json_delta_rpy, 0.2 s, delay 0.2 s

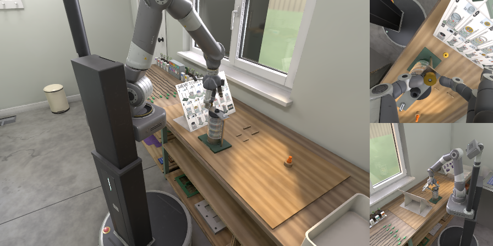R 424 -154 229, 0 0 -100, 95 31 0, 33, tips 0 -29 158, 30 120 161, 0 27 160, -30 119 162. Base. Camera -479 -742 780, 64 55 -53, 65 -76 0

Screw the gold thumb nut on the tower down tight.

{"arm": {"position": {"x": -0.8, "y": 0.4, "z": 0.0}, "rotation": {"roll": 0.0, "pitch": -0.1, "yaw": 22.3}}}
